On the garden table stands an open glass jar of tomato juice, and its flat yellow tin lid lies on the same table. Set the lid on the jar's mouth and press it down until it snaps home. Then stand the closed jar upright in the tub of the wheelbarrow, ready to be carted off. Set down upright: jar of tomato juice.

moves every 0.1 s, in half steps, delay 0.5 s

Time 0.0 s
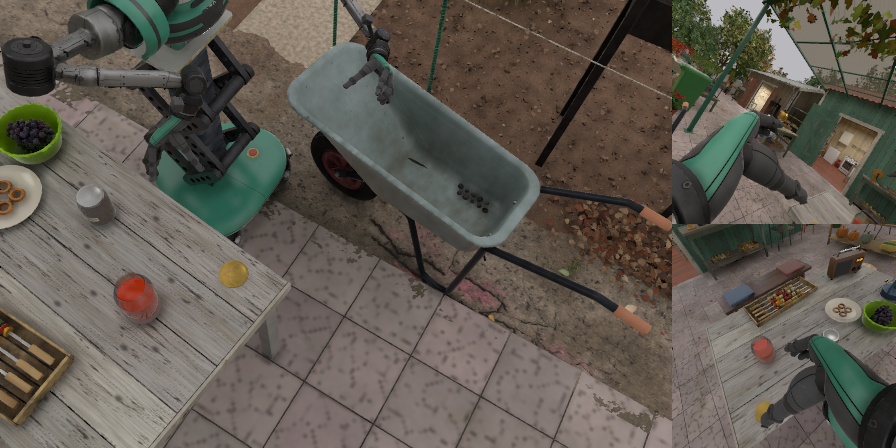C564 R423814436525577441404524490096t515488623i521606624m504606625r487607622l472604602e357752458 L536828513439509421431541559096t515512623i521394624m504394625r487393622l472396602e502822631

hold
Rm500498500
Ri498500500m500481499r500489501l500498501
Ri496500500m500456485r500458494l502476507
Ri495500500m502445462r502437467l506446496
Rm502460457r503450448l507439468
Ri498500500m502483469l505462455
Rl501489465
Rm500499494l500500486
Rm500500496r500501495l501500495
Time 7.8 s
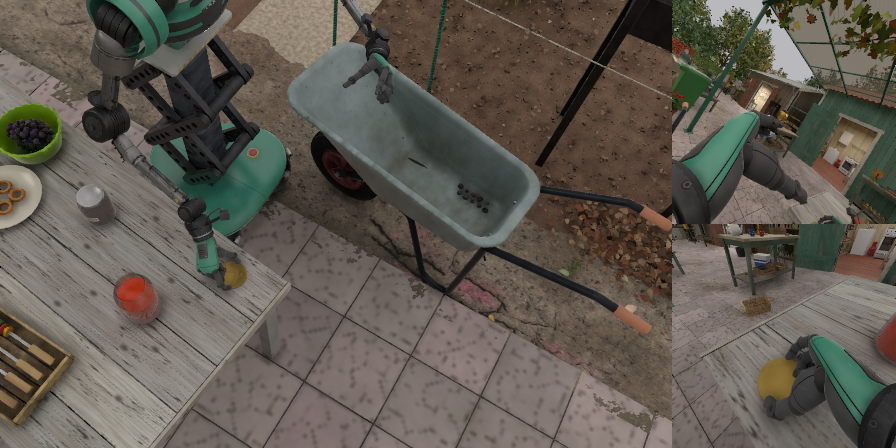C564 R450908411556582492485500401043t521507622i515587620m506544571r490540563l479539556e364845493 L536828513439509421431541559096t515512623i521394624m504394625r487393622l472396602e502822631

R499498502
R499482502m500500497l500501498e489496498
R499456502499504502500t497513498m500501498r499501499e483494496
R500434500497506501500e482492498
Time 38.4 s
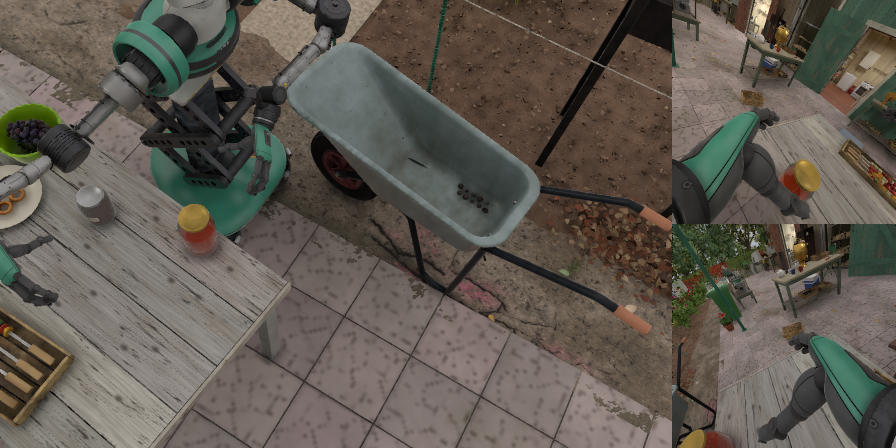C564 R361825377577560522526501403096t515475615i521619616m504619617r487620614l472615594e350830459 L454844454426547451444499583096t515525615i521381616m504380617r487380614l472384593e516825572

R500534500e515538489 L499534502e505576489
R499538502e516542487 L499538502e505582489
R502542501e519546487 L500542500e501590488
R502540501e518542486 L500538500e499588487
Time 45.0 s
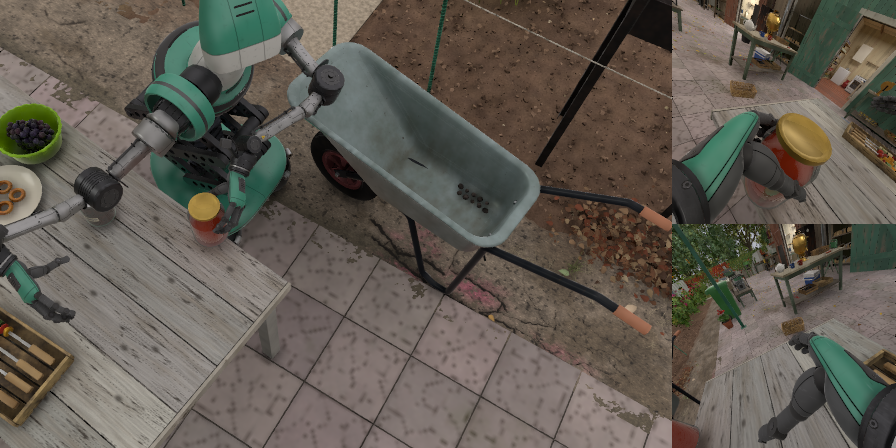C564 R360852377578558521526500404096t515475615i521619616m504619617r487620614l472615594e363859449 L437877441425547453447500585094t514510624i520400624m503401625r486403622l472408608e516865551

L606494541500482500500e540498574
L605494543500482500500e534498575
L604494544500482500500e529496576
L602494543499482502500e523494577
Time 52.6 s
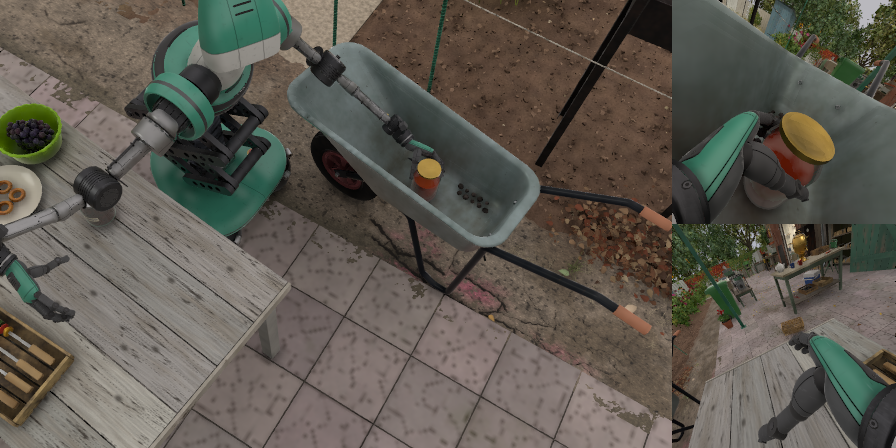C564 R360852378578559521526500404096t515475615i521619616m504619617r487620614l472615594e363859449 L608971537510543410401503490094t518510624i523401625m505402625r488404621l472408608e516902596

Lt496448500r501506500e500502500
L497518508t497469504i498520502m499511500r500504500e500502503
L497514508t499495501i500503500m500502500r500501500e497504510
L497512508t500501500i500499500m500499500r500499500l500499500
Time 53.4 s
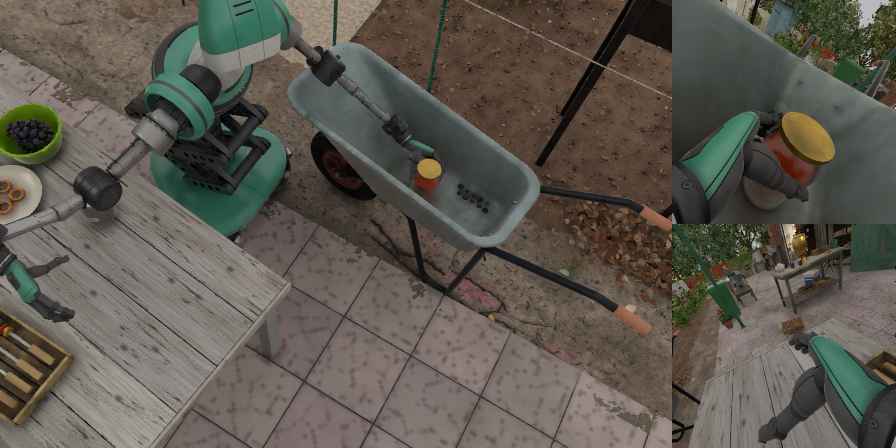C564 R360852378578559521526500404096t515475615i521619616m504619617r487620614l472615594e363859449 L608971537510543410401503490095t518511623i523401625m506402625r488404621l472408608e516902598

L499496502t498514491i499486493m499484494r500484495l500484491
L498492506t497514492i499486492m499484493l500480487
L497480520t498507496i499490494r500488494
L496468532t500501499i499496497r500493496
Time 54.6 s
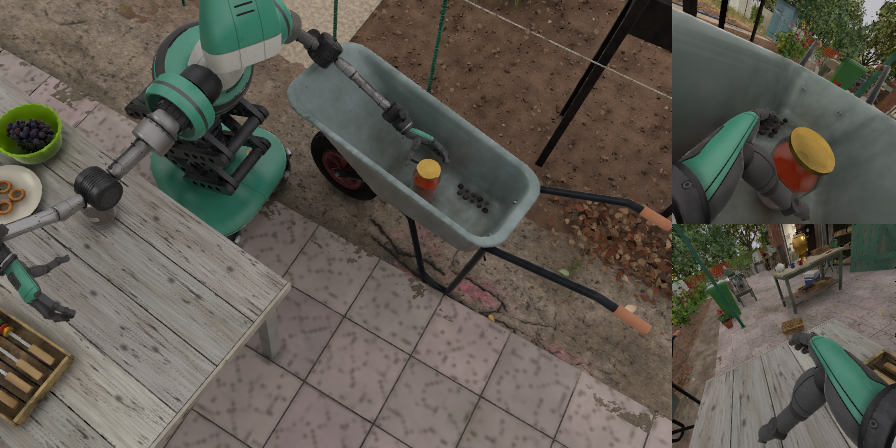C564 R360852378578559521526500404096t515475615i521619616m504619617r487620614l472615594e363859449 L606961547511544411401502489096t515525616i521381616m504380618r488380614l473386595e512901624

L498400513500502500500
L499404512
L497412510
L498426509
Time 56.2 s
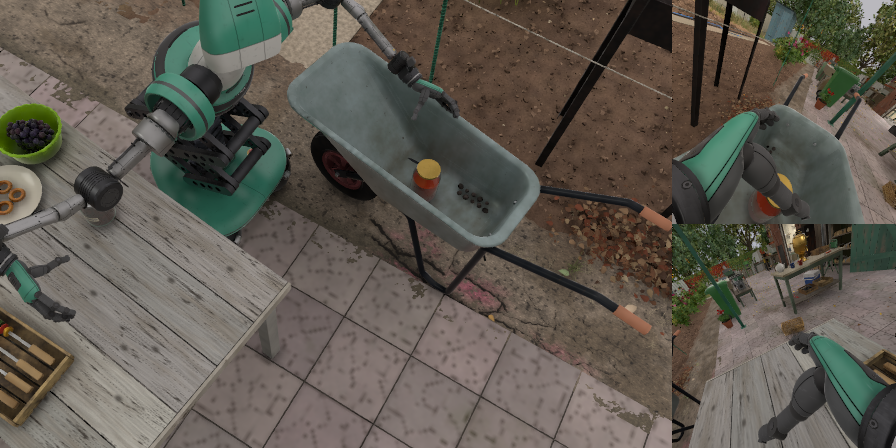C564 R360852378578559521526500404096t515475615i521619616m504619617r487620614l472615594e363859449 L605911555510544411401501489096t515525616i521381616m504380618r488380614l473386595e517866650

hold
hold
hold
hold
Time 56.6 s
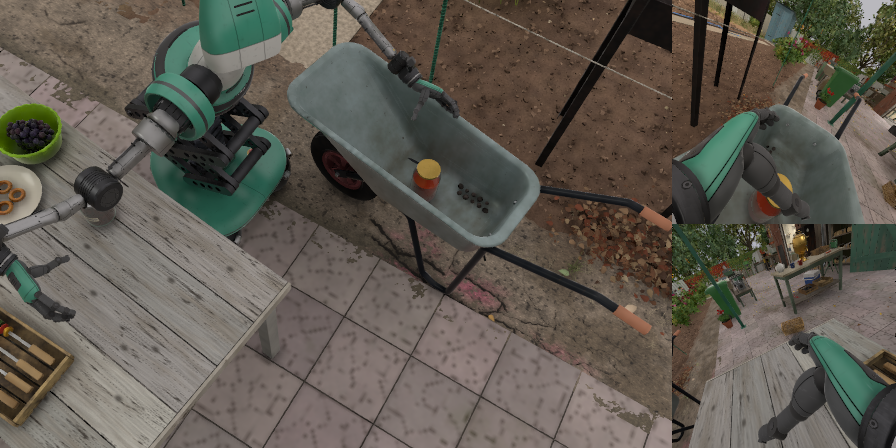C564 R360852378578559521526500404096t515475615i521619616m504619617r487620614l472615594e363859449 L605911555510544411401501489096t515525616i521381616m504380618r488380614l473386595e517866650

hold
hold
hold
hold
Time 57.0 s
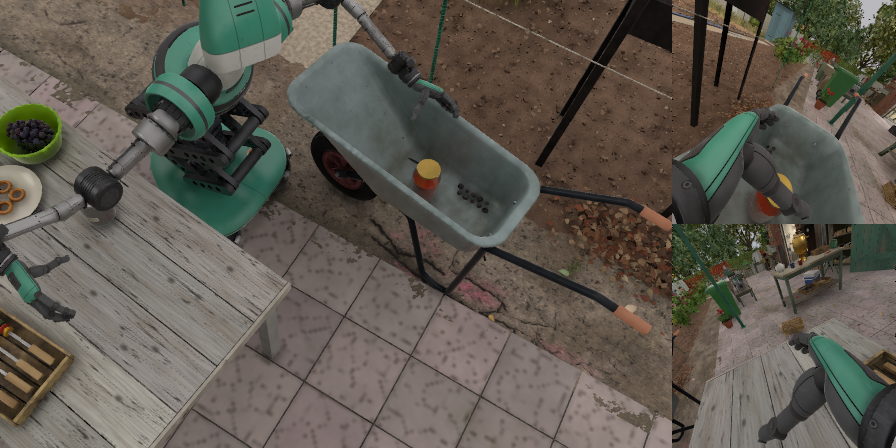C564 R360852378578559521526500404096t515475615i521619616m504619617r487620614l472615594e363859449 L605911555510544411401501489096t515525616i521381616m504380618r488380614l473386595e517866650

done
